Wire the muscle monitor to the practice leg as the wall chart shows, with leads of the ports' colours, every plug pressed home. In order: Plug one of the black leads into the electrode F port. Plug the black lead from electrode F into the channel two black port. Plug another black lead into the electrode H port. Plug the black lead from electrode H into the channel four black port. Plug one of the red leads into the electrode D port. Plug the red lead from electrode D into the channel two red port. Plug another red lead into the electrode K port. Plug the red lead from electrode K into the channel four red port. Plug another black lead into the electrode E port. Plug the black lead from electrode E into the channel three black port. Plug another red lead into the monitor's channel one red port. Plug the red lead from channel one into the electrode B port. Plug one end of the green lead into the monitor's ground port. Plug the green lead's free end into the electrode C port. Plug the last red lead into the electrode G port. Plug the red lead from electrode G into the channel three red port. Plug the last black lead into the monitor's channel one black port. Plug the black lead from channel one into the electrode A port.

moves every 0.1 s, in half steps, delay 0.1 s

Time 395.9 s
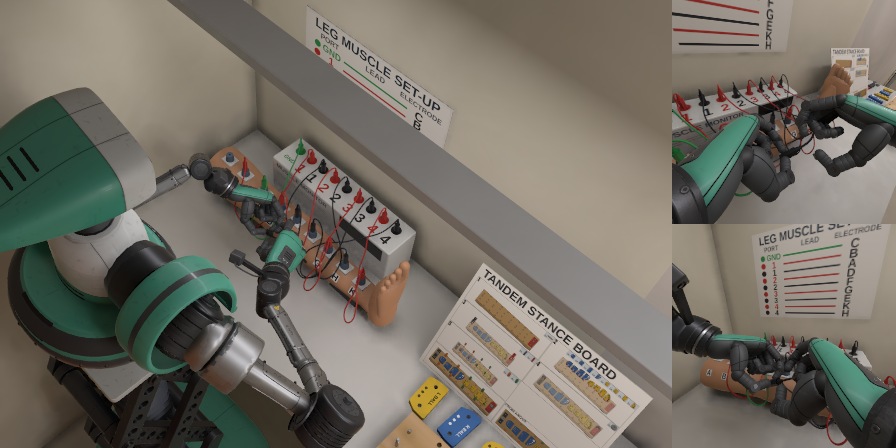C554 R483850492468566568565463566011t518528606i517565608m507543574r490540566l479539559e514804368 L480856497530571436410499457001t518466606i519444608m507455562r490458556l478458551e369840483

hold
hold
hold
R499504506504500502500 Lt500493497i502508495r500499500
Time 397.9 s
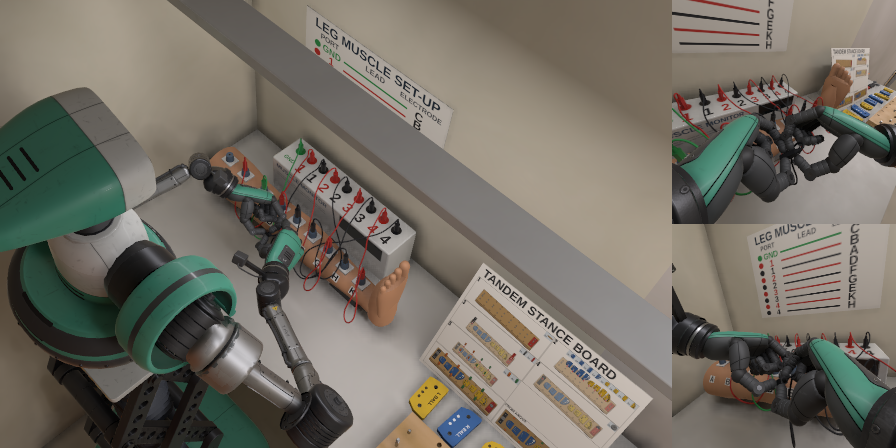C554 R482855498464558573567462564004t518529607i519554608m507543574r490540566l479539559e510812371 L480856497530571436410499457003t517467607i520444608m507455562r490457556l478458551e369840483

Rt501509496i502491495l501500497 L492476519t500506500i500492500m500501502r500501501l500501501
Rt500508496i501490495m500500497r500500497 L490472525i499489499m500501505r500502504l500502504
Rt500508496i500489494m500500497r500500497l501501497 L488476525t500502499i498491499m500501506l500501503
Rt500508496m500500497 L492484515i498497500m500500506r500501507l501501506
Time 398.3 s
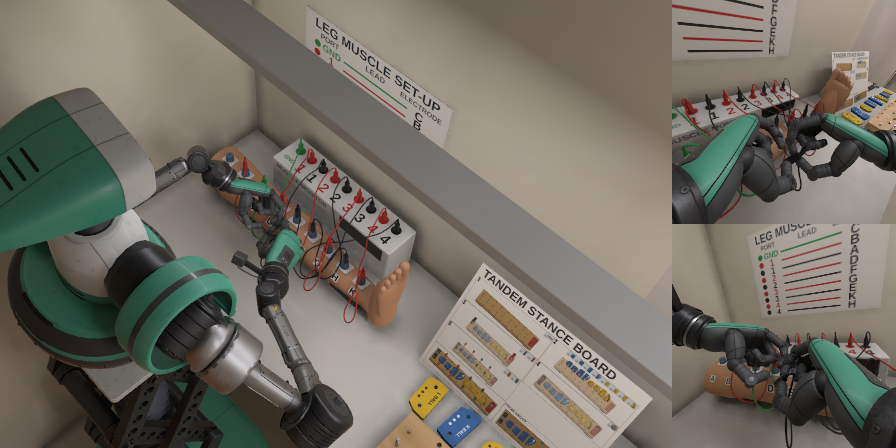C554 R481855498463558573567462564001t518533607i520555609m507544571r490540563l479539557e510813372 L479853500530571436410500457012t517473607i520436608m507456565r490458558l478460553e369839485

Ri502488493m500500497r500500497l500500498 Li499501500m500500506
Rt500509495m500500497r500501497l500500498 Lm500501505r500500504
Lr500500502l500500502
Rm500500497r500501498l500501498
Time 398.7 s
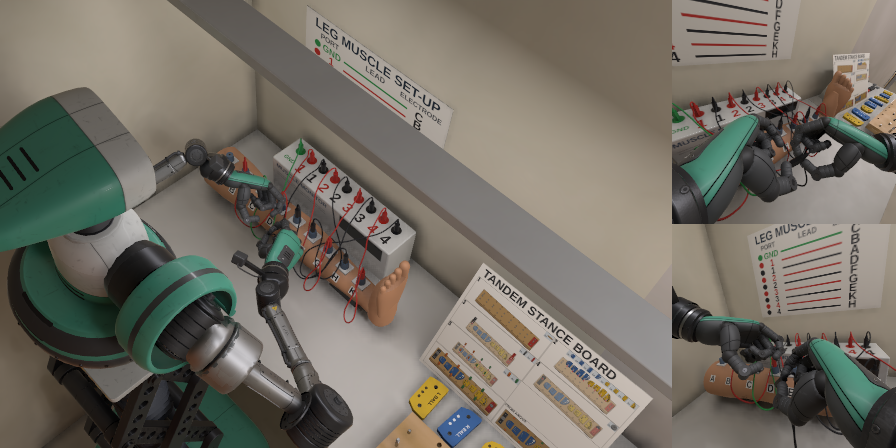C554 R481855498464558573567462564001t518533607i518555610m507544567r490540559l479540554e510813372 L478851502530571436410499457013t517473606i518434608m507456573r490459565l479461559e369839487

hold
R500492504498500500500t501514492i503484489m500501498r500501499l500501499 L496504498
R499482506496498498500t502516490i504482487l500501499 L492512495
R496460518492494495500m500501499r499501499 L487524487
R491440531487492491500r499501499 L480540480
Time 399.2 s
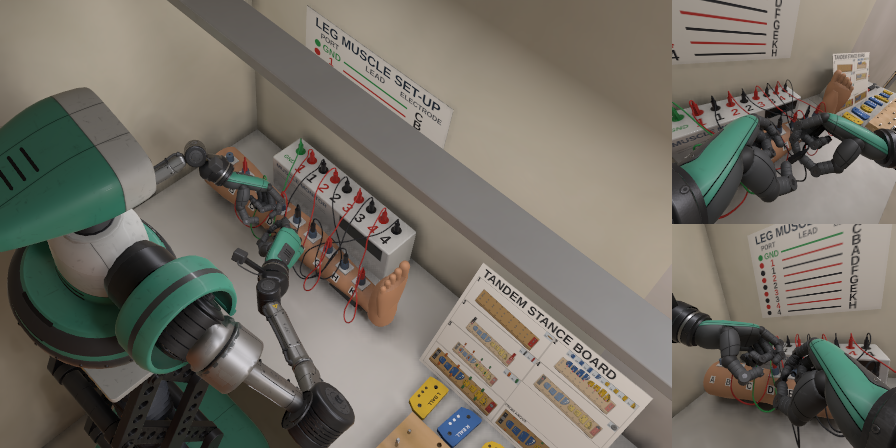C554 R481853499464559572567463564001t518533607i519554610m507545564r490542557l478541551e511812372 L478852502530571436410499457012t517472606i518434608m507457574r490460566l479461560e368839486

R485428551481490486500e553446573 L472552473
R476432566477486486500e551440599 L469556471
R466446581475484486500e537446620 L474548475
R461460591475486484500e519452632 L482534480
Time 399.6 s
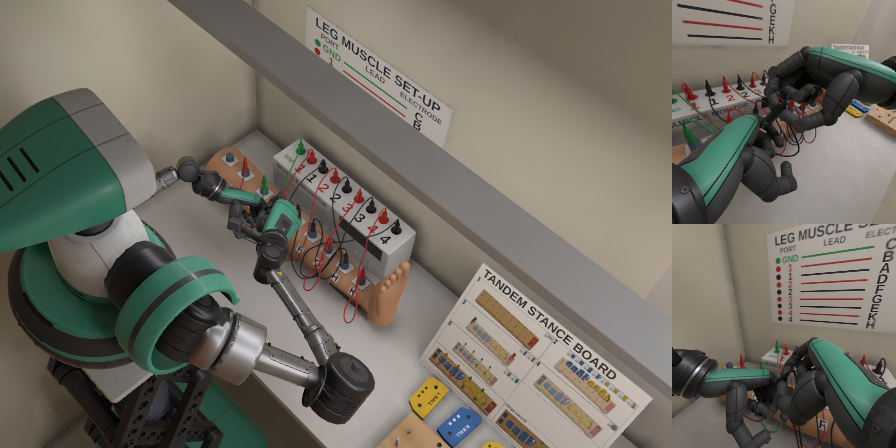C554 R478841508464570562559466573001t517533607i519555610m507545563r490542556l478541551e520802385 L473861497530571436410500457012t517472606i518434608m507457574r490460566l479461560e362839481

R454478596475486484500e502456641 L491520487
R452488598477486484500e487454637
R452496598477486484500e471454636 L498500500
R452504598477488484500e457456628
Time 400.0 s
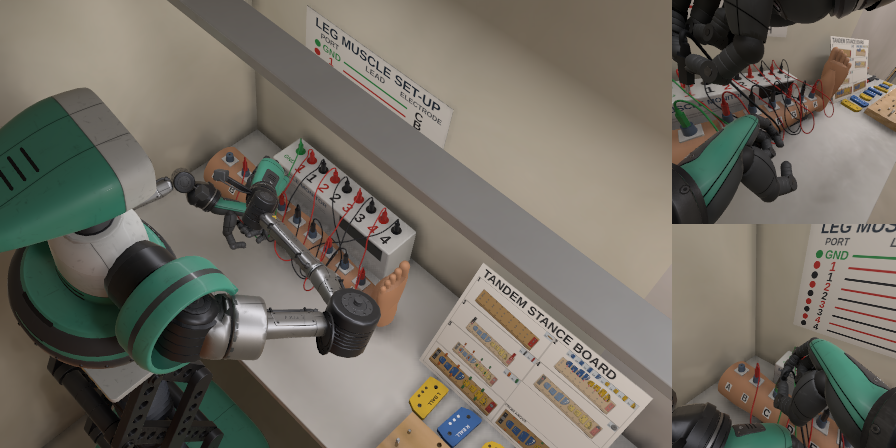C554 R470836526467583546548473584001t517534606i519555610m507545563r490542556l478541551e521793413 L470866494530571436410499457012t517472606i518434608m507457574r490460566l479461560e359839478

R453516596475488486500e444462621
R453522596477488486500e428466616
R455532592477486486500
R459542588479488484500e403498593
